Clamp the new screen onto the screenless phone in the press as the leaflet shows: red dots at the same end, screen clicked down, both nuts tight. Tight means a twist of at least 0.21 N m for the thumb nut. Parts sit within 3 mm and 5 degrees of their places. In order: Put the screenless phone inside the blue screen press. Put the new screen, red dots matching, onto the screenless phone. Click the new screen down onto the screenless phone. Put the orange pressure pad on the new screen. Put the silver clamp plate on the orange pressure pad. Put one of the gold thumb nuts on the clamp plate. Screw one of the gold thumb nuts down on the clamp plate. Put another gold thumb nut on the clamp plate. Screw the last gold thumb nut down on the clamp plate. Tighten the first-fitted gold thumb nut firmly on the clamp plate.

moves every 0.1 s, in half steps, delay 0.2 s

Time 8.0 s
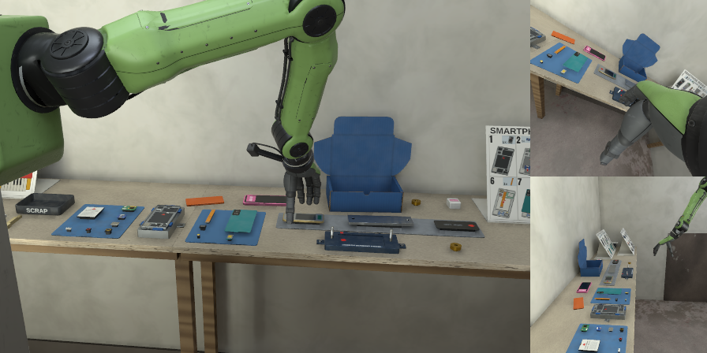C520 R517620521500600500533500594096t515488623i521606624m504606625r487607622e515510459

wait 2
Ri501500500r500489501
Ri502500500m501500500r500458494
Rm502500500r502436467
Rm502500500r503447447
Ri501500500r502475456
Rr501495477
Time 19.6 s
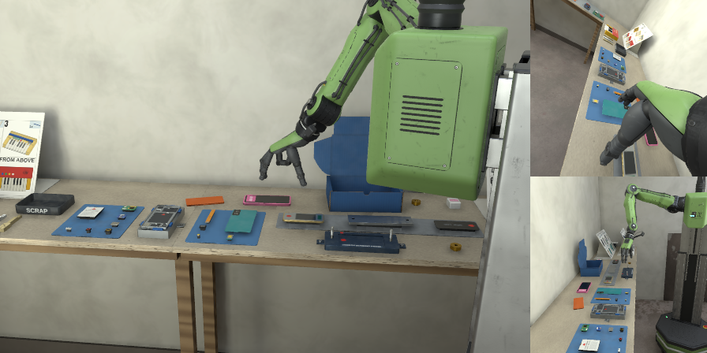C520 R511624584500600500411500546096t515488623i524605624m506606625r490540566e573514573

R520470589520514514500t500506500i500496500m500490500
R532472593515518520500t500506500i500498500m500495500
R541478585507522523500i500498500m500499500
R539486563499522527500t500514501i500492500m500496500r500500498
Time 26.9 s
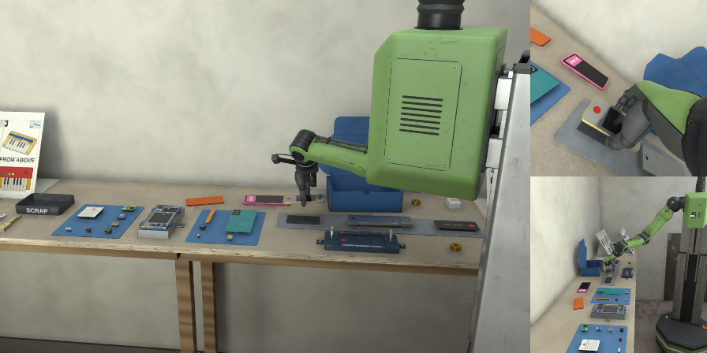C520 R529652619507600502512498599054t515511624i524580625m506580625r490542556e581602547

R500484500e500484500
R500472500e501472498
R501470498e501470498
R501484498
hold
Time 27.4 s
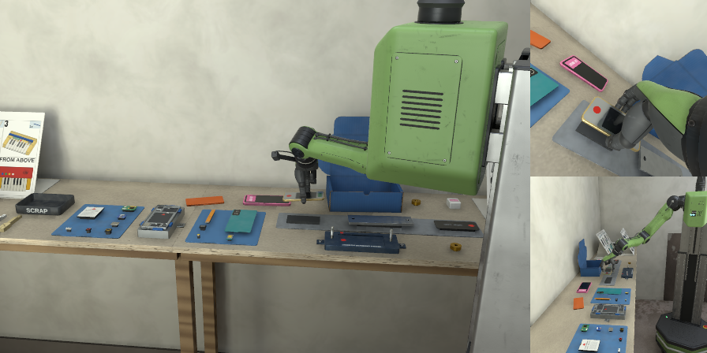C520 R528649620507600502512497599054t515511624i524580625m506580625r490542556e581599547

hold
hold
hold
R519500477506500502500
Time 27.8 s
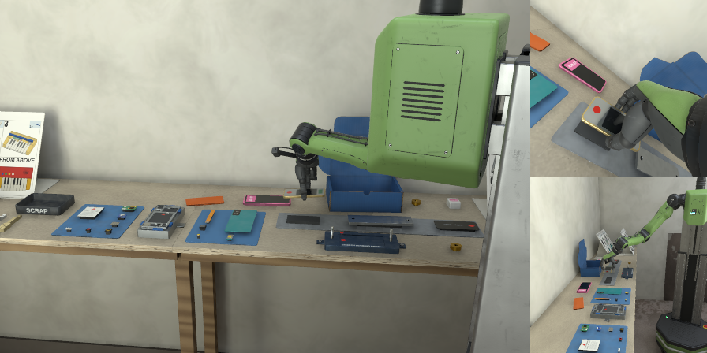C520 R529647619507600502512498599054t515511624i524580625m506580625r490542556e581597547

R542504454509502505500
R564510434511502506500
R575508424512498507500
R578510419509496508500
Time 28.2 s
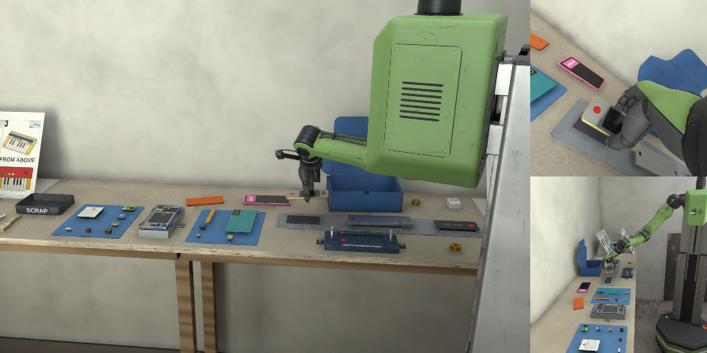C520 R534648614505600506513493599054t515511624i524580625m506580625r490542556e594597544

R577510418505496509500
R577512418501496508500
R576512420497498507500
R576514420493500505500
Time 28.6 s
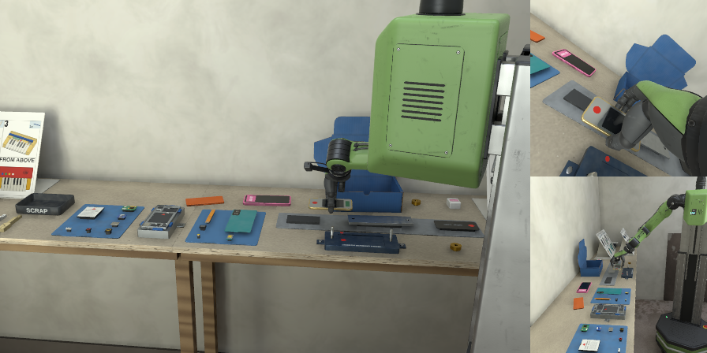C520 R548649600500599512511488599054t515511624i524580625m506580625r490542556e614591541

R569512425490500502500
R545510451
R516506480
hold
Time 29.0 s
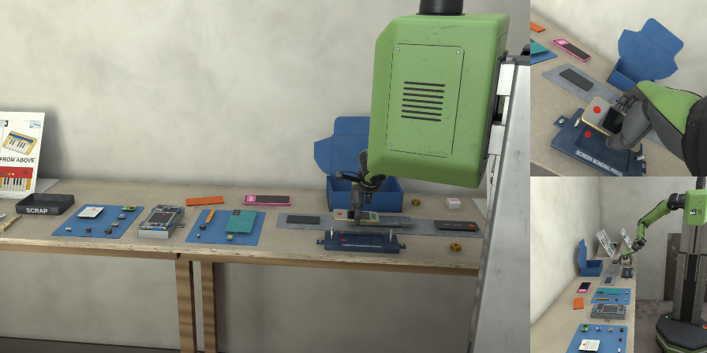C520 R564651584496599509511492599054t515511624i524580625m506580625r490542556e631576542

hold
R501500498500500500500
R501500498
hold
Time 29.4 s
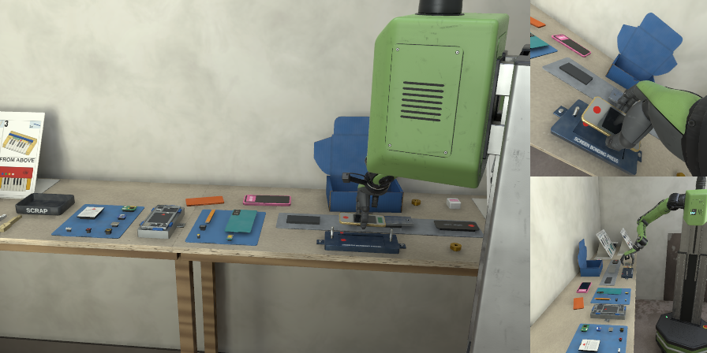C520 R566652581496600507511493599054t515511624i524580625m506580625r490542556e632574542

hold
hold
hold
hold
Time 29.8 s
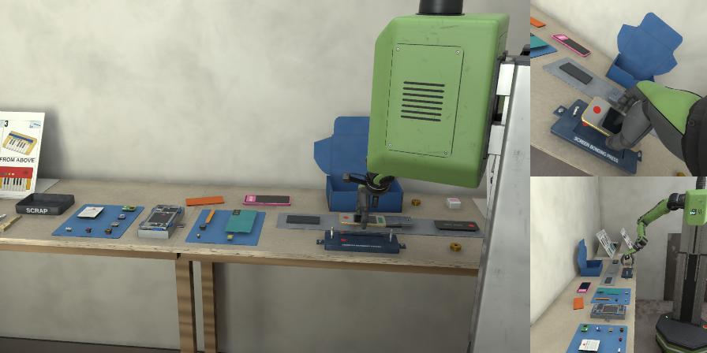C520 R566652581496600507511493599054t515511624i524580625m506580625r490542556e632574542

R500522500495502496500
R499546502494502492500
R499548502492502494500
R499536502494500498500
R499524502496500499500
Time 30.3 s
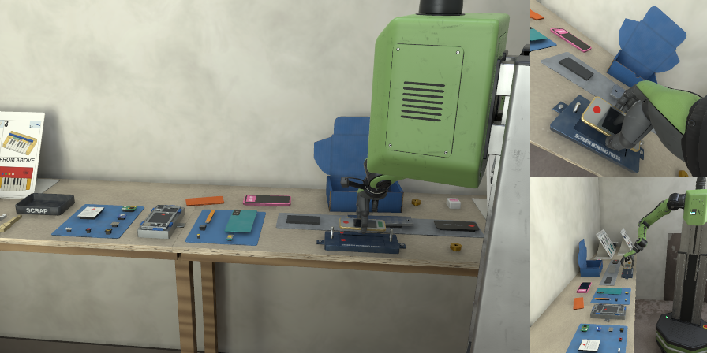C520 R566657581498600505511495599054t515511624i524580625m506580625r490542556e631580538

R500518500
R499512502
R500508500
R500504500500500500500
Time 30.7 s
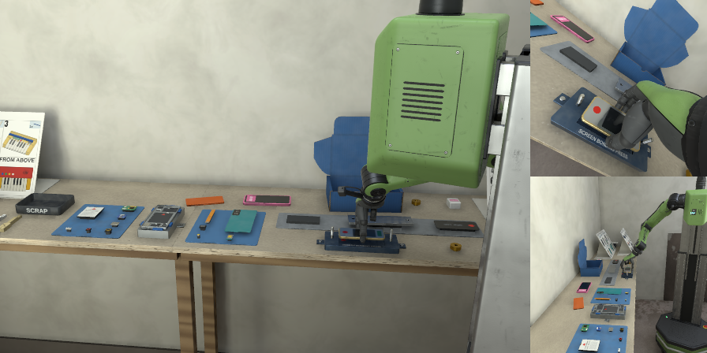C520 R566663581500600501512499599054t515511624i524580625m506580625r490542556e628586533

hold
hold
hold
hold
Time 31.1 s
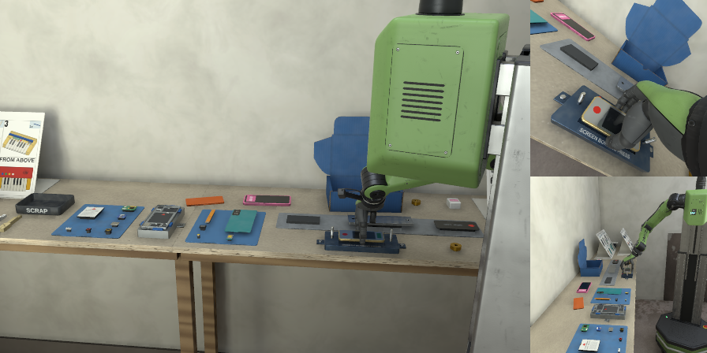C520 R566664581500600501512499599054t515511624i524580625m506580625r490542556e628587533

R500504500
R501508498498500499500
hold
R501504498
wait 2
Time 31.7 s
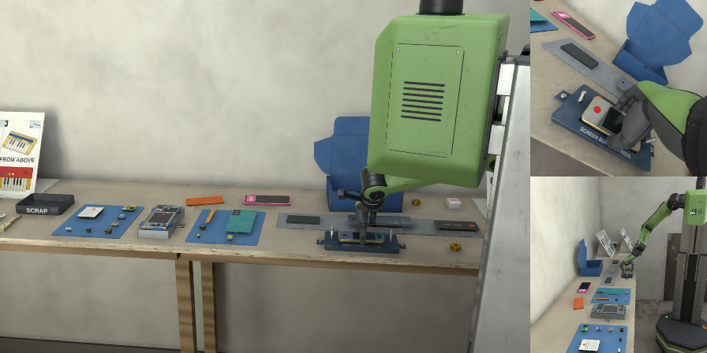C520 R566665581500600501511499599054t515512624i524581625m506581625r490542556e628588533

R502502501t501507500i500495500m500496500
R502500501500500500500t500499500i500499500m500499500
Rt500498500i500501500m500501500
R500498503t500498500i500503500m500503500
R502490501502500501500t500497500i500505500m500505500
R500480500503500500500t500495500i500506500m500506500r500499502
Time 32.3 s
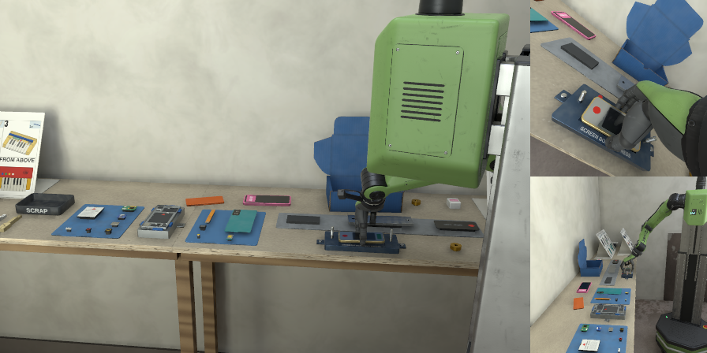C520 R566665581500600501511499599057t515510624i524582625m506582625r490542556e628587533

R500470500504500501500t500496500i500504500m500504500r500499505
R498464499506500502500r500498506
R501454498507500504500r500499506
R503448497509498505500r500499505
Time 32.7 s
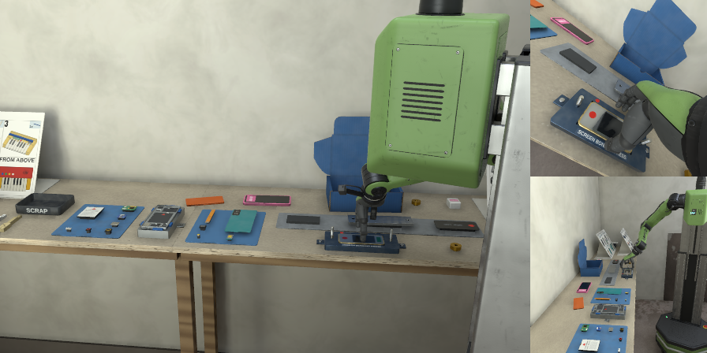C520 R566659581499600504511496599067t515505624i524588625m506588625r490541561e630583536

R500464497
R498486499502500501500r500500502
hold
hold
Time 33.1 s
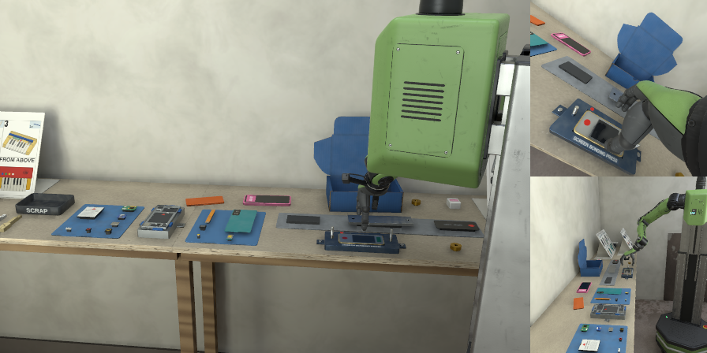C520 R566652581497600507511493599068t515505624i524588625m506588625r490540565e632575541

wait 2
B499500504
B499500512
B499500522
B499500532
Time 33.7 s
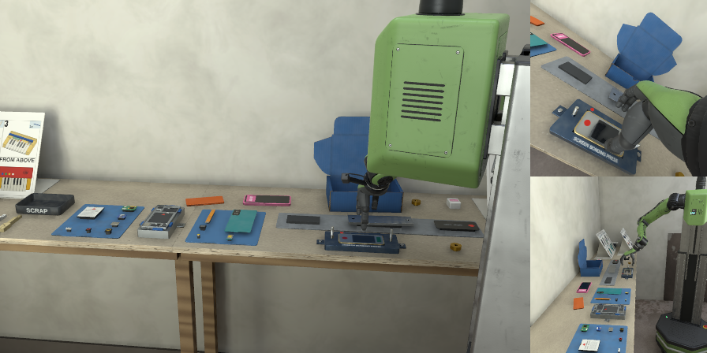C520 R565652581497600508510493599068t515505624i524588625m506588625r490540566e631575542

R497500500 B498500541
B498500549
R499500499 B497500556
B497500562
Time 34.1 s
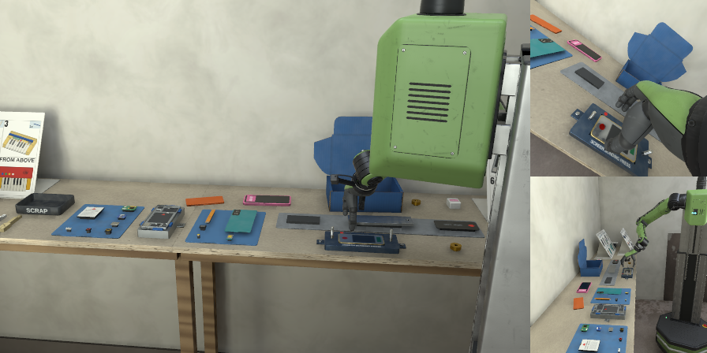C520 R555652580496600507502493600068t515505624i524588625m506588625r490540566e624575546

B497500569
R499498498 B497500574
B496500578
R497500499 B496500581
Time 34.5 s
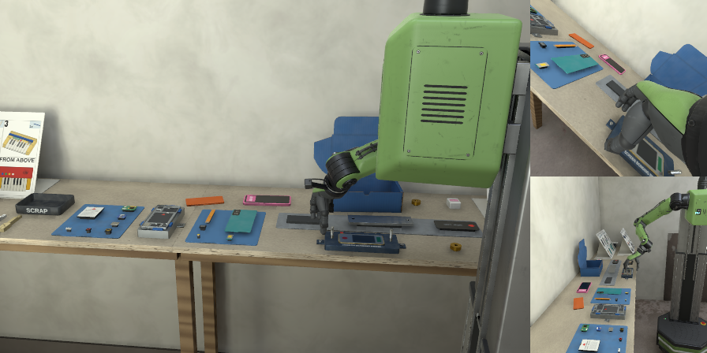C520 R533652574495600506485493599068t515505624i524588625m506588625r490540566e607576552

B496500584
B496500586
R500498500500498500500 B496500586
B496500586
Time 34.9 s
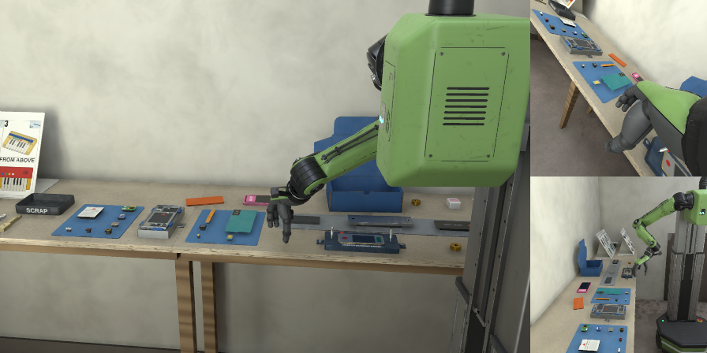C520 R502652558493600505460493591068t515505624i524588625m506588625r490540566e576576556

B496500584
B496500581
B496500578
B497500573
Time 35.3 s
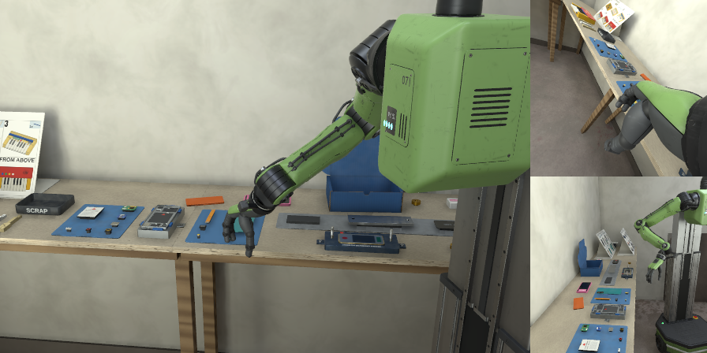C520 R481652539493600503440493580068t515505624i524588625m506588625r490540566e557575555

B497500567
B497500560
R502500500 B497500553
B498500546
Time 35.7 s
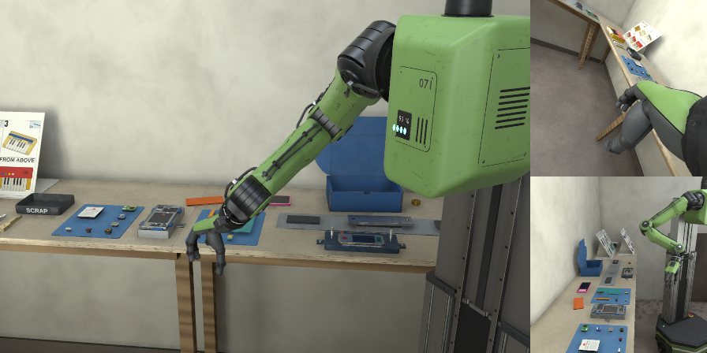C520 R464652516492600502425493565068t515505624i524588625m506588625r490540566e535575548

B498500537
B499500528
R500500502500502500500 B499500519
B499500510
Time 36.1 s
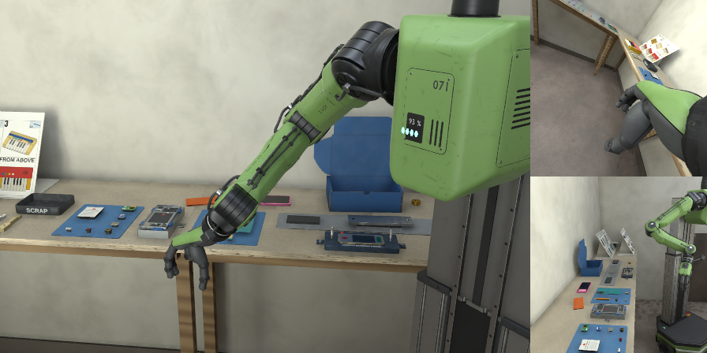C520 R456652500492600501416493554068t515505624i524588625m506588625r490540566e522575541

R501500502 B497500500
B493500489
B486500477
B478501466
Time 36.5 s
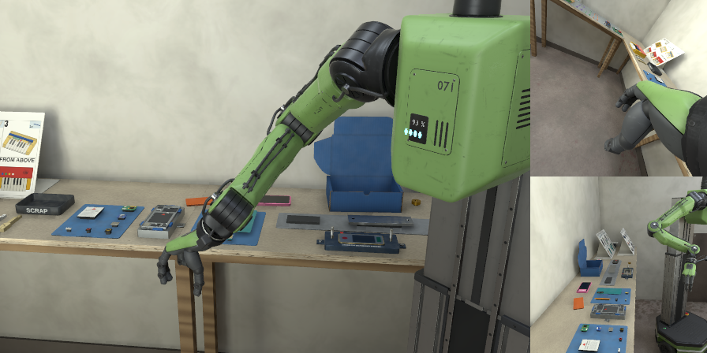C520 R455652497492600501415493552068t515505624i524588625m506588625r490540566e521575541

B470501456
R505498505 B464502447
B458502439
B453503432
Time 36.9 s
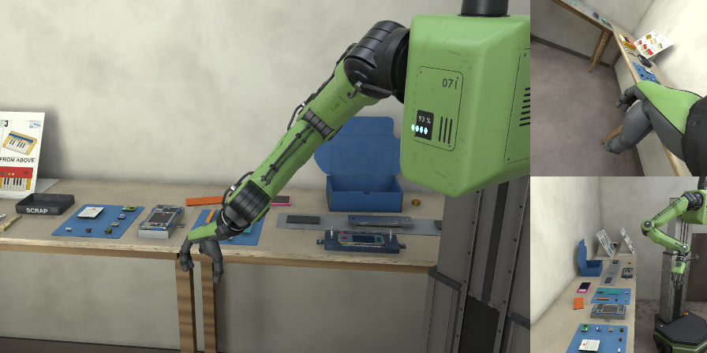C520 R470652516492600501421493561068t515505624i524588625m506588625r490540566e542575554

R502498500 B450503427
B447504422
B445504419
R502498500 B444504418
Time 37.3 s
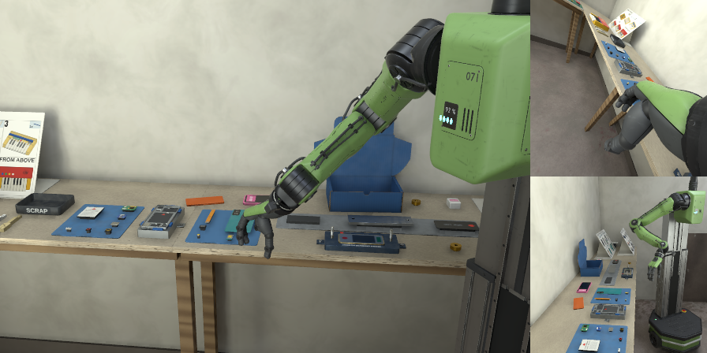C520 R503652548492600503435493576068t515505624i524588625m506588625r490540566e583575570

B445504418
B446504419
B448504423
B451504429
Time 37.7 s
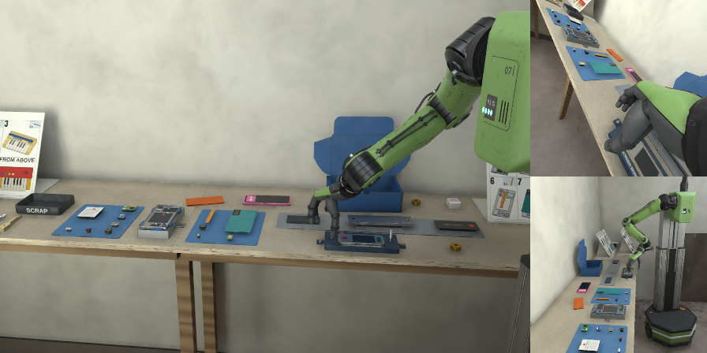C520 R550652575493600504455493589068t515505624i524588625m506588625r490540566e633574578

B456503436
B462503445
B468502453
R495500499 B474502463
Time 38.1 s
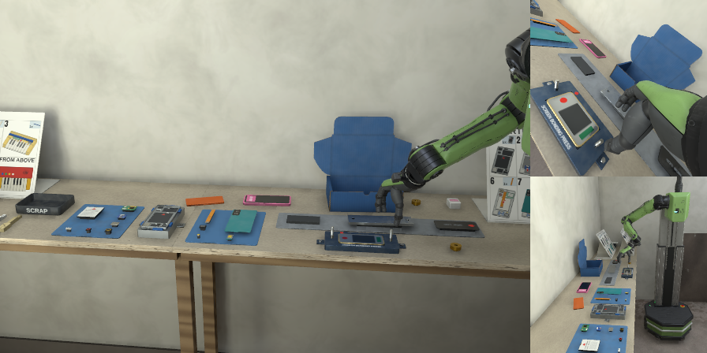C520 R590652588494600506472493596068t515505624i524588625m506588625r490540566e665574577

B481501474
R496500498 B489501484
R494500499
hold
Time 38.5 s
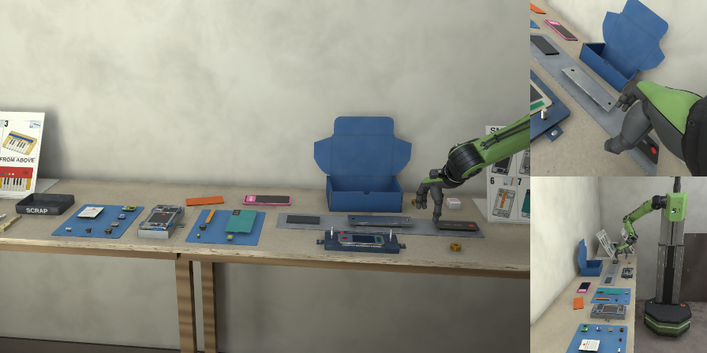C520 R615652592495600506483493598068t515505624i524588625m506588625r490540566e689575572

hold
hold
hold
hold
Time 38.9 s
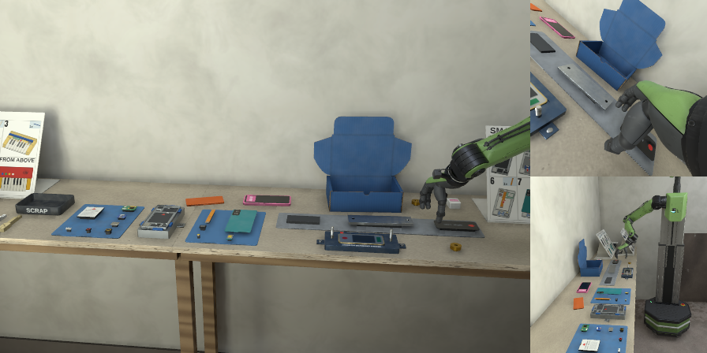C520 R616652593495600506484493598068t515505624i524588625m506588625r490540566e691575572

hold
R497500500
hold
hold
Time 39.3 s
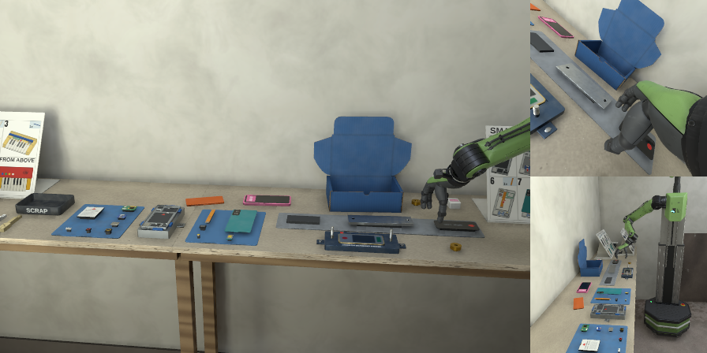C520 R617652593495600506485493599068t515505624i524588625m506588625r490540566e691575572

B500500500
R500494500e500494500
R500478500e500478500
R500462500e500462500
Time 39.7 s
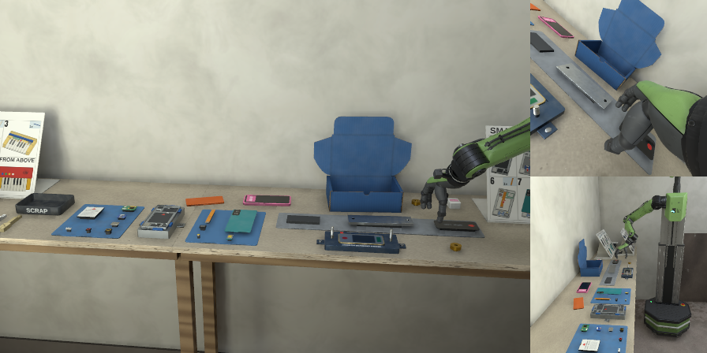C520 R617652593495600506485493599068t515505624i524588625m506588625r490540566e691575571

R500448500e500450503
R500444500e499446506
R500448500e500448503
R500460500e501460494
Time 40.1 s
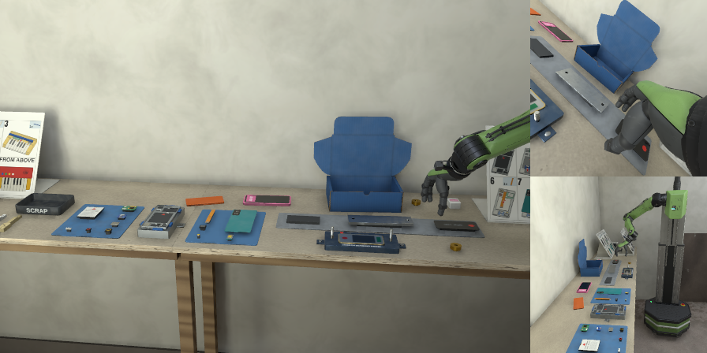C520 R617645593495600507485493599068t515505624i524588625m506588625r490540566e691568572

R500476500e501476494
hold
hold
hold
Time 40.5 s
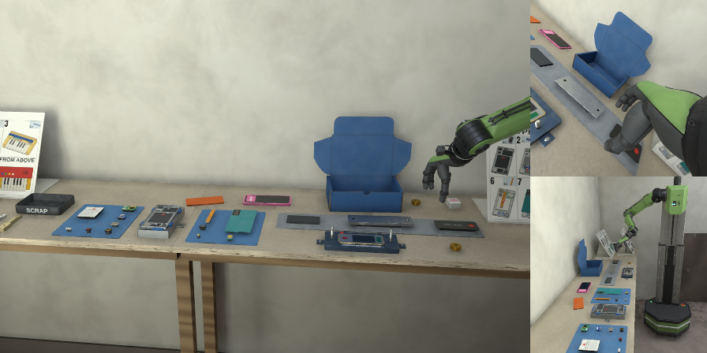C520 R617636593495600506485493599068t515505624i524588625m506588625r490540566e691559571

hold
hold
R516508508500504500500
R531520520500508500500
